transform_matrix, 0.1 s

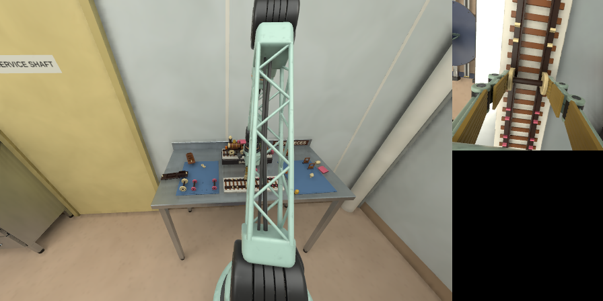R 330 -537 963, 0 0 -100, 62 -78 0, 74. Base. Camera 31 138 1691, 48 -67 -57, -81 -58 0
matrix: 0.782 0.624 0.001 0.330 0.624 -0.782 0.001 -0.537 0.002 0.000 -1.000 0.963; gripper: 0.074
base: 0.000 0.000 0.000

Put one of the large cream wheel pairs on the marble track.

matrix: 0.782 0.624 0.002 0.330 0.624 -0.782 0.000 -0.536 0.002 0.001 -1.000 0.963; gripper: 0.092
